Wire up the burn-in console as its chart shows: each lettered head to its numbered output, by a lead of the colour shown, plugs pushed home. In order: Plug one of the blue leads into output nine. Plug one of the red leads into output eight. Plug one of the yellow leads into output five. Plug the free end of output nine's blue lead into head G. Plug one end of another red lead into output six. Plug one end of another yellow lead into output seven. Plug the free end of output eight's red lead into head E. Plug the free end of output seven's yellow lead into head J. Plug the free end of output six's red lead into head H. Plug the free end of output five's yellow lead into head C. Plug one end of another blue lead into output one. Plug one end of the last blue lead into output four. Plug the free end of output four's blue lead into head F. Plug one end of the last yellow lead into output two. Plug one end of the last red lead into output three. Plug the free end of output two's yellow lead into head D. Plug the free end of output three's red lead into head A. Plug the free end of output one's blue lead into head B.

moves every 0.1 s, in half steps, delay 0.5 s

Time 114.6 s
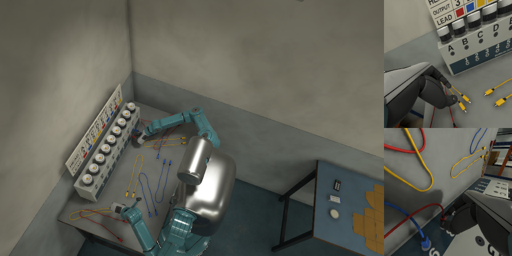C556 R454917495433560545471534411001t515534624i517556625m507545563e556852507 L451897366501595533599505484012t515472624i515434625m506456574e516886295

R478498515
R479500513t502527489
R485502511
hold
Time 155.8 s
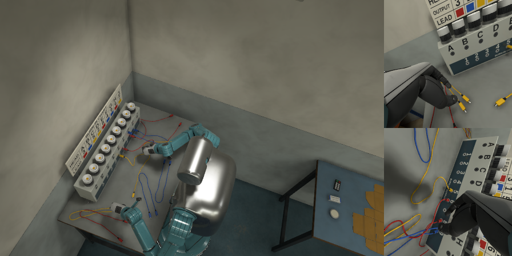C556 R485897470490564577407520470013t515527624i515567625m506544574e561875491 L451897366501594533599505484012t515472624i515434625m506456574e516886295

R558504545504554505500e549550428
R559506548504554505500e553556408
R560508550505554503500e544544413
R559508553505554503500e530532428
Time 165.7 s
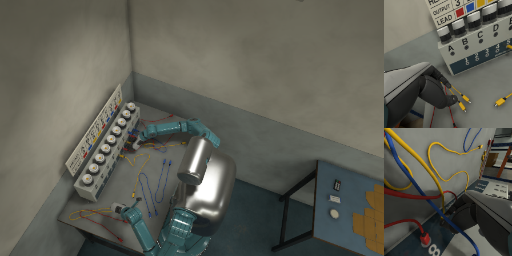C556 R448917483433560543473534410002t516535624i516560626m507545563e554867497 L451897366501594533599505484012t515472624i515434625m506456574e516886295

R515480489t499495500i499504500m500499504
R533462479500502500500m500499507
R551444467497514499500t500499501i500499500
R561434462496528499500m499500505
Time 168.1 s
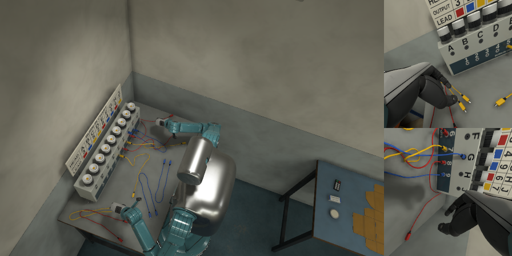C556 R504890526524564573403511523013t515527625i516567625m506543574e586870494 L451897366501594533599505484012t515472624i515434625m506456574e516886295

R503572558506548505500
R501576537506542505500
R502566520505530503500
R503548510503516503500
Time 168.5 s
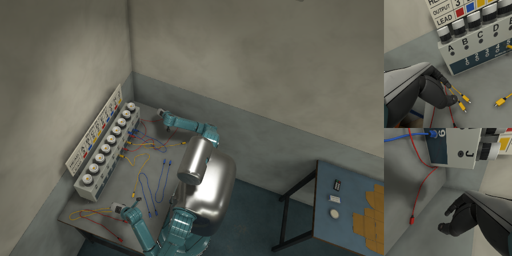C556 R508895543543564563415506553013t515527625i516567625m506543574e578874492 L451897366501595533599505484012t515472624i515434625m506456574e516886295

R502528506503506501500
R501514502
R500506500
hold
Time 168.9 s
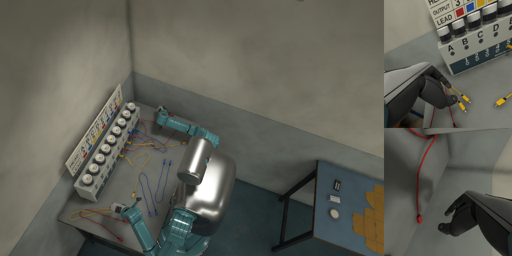C556 R509909551559564549435501576013t515527625i516567625m506543574e566879487 L451897366501595533599505484012t515472624i515434625m506456574e516886295

hold
hold
R508520506498502501500
R516540512498504501500
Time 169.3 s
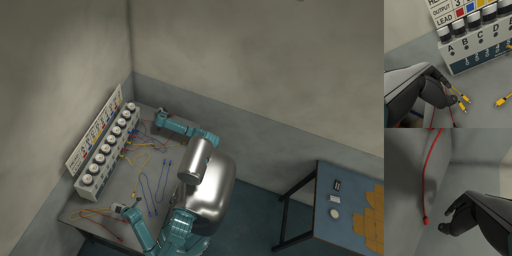C556 R510913552560564548437500578013t515527625i516567625m506543574e565879486 L451897366501594533599505484012t515472624i515434625m506456574e516886295

R522554516500506500500
R522556516t500504500i500498500
R517548514500502500500t500506500i500496500
R513536508i500496500
R506518505t500505500i500495500
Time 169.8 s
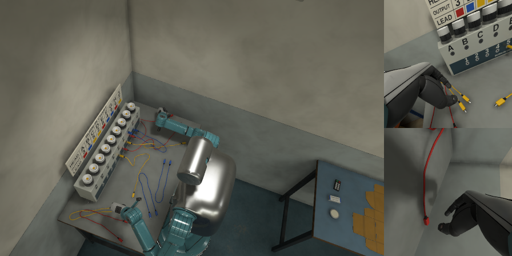C556 R511917553561564547438501579013t515527625i516567625m506543574e565880486 L451897366501594533599505484012t515472624i515434625m506456574e516886295

R503506501t500505500i500495500
Rt499505500i500495500
hold
Rt501510496i502490496m500500499
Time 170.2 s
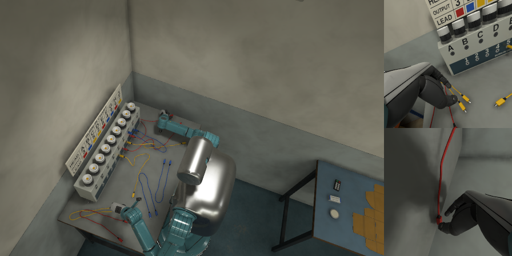C556 R515926556562564546440500580008t515531625i516564625m506543574e565881485 L451897366501595533599505484012t515472624i515434625m506456574e516886295

Rt503520491i504480491m500500497
Rt504528487i505473487
Ri504475488m500500497
R500490500i504475488m500500497
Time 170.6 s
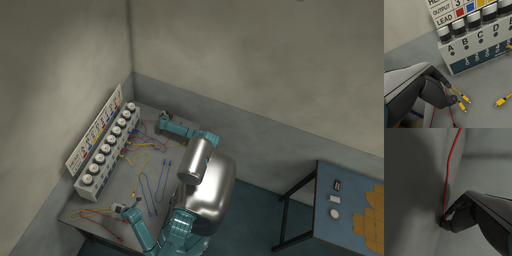C556 R515928556561564546440500580002t515535625i515560626m506543574e565881484 L451897366501594533599505484012t515472624i515434625m506456574e516886295

R499466498501498502500m500500497
R495446483501490502500m500500497
R482438455500472500500
R468444432500458500500m500500497
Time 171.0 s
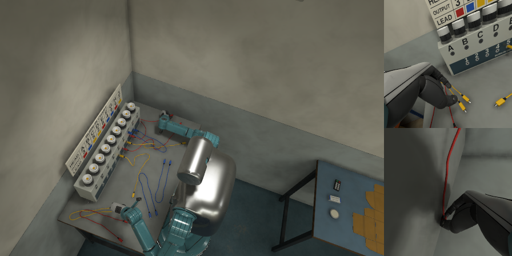C556 R515928556561564546440500580000t515537624i517558625m506543571e565881485 L451897366501594533599505484012t515472624i515434625m506456574e516886295

R462456418500452500500e554492504
R458466413499450498500m500500497e545490505
R457472411499450498500e537490505
R457474411500450500500e531490505
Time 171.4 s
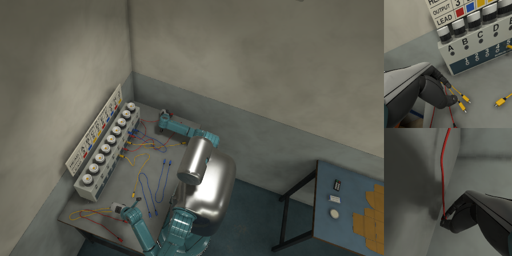C556 R514920554558565549436499577000t515537624i516558625m506544568e571880485 L451897366501594533599505484012t515472624i515434625m506456574e516886295

R457476409500450500500m500501498e526488509
R455476411500450500500
R455478411500450500500
R455478411500448500500
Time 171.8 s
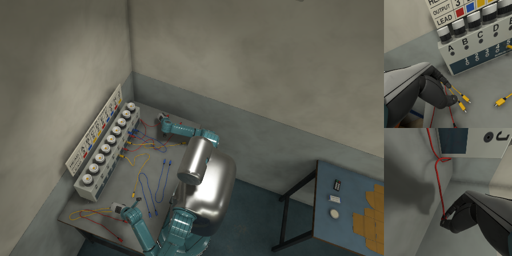C556 R505911537538564566413500550000t515537624i516558625m506544565e581878486 L451897366501594533599505484012t515472624i515434625m506456574e516886295

R457478411500448500500
R456478413500450500500
R457478415498450501500
R455476416498448501500
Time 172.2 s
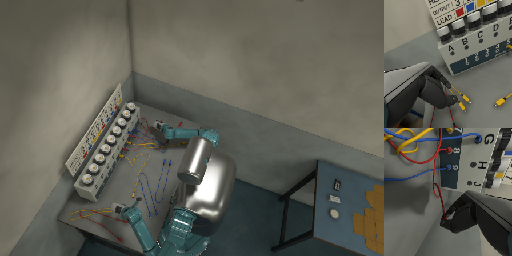C556 R495906519512564576401500516000t515537624i516558625m506545563e585876488 L451897366501594533599505484012t515472624i515434625m506456574e516886295

R455476416500448500500
R455478416500450500500
R455480416498450501500
R453480418498448501500
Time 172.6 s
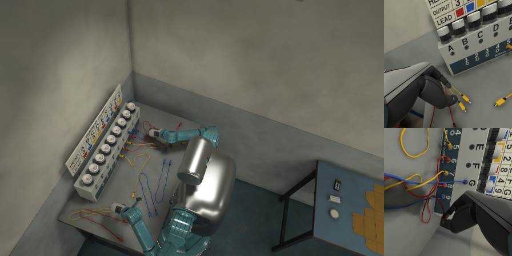C556 R485901500484564576402500480000t515537624i516558625m506545563e584873491 L451897366501595533599505484012t515472624i515434625m506456574e516886295

R450480419500448500500
R446482423500448500500
R442486424498448501500
R437494432498450501500
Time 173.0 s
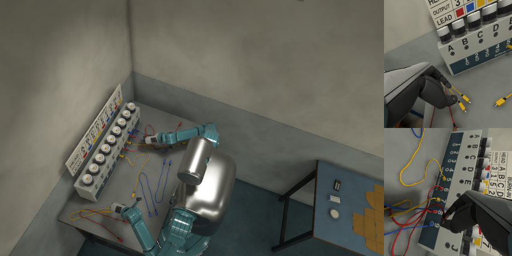C556 R474896480456564563418500442000t515537624i516558625m506545563e578870496 L451897366501595533599505484012t515472624i515434625m506456574e516886295

R427504449498452501500t505527488
R428510472498462501500
R439510494498478501500
R458508505
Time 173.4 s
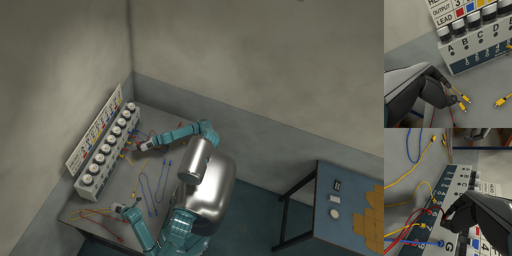C556 R464892465438564546441501419000t515537624i516558625m506545563e566867499 L451897366501595533599505484012t515472624i515434625m506456574e516886295

R477504505500498500500
R489502504
hold
hold
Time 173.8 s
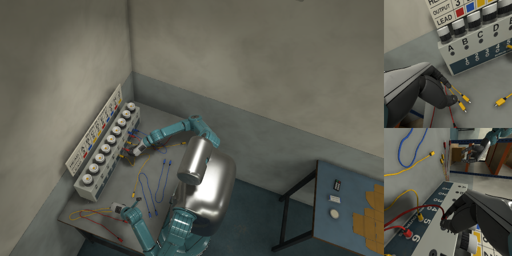C556 R449893455427564525467500405000t515537624i516558625m506545563e552862500 L451897366501595533599505484012t515472624i515434625m506456574e516886295

hold
hold
hold
R500502500500502500500t506529486i506473487
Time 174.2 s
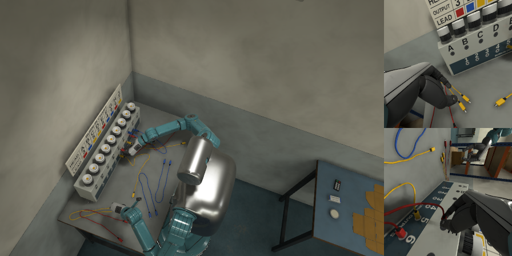C556 R445894456427564524469500405000t515537624i516558625m506545563e549862500 L451897366501595533599505484012t515472624i515434625m506456574e516886295

R498502501500504500500t506532484i506471485
R496502501i506470485
R492502502500502500500i506470484
R489500504
R487500504
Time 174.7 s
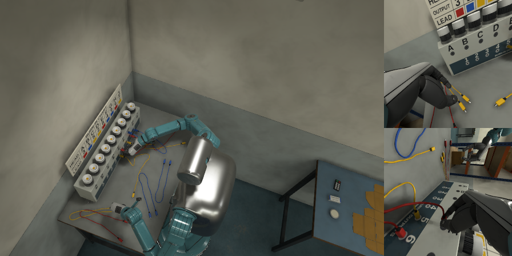C556 R445894456427564524469500405000t515537624i516558625m506545563e549862500 L451897366501595533599505484012t515472624i515434625m506456574e516886295

R487498506
R487498512
R484498516
R482498516
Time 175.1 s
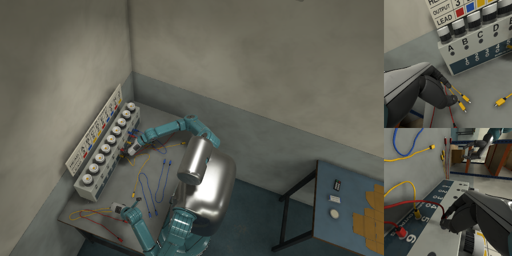C556 R443895456427564525467500406000t516537624i516558625m506545563e548862499 L451897366501595533599505484012t515472624i515434625m506456574e516886295

R480498517
R478500517
R480504515
hold
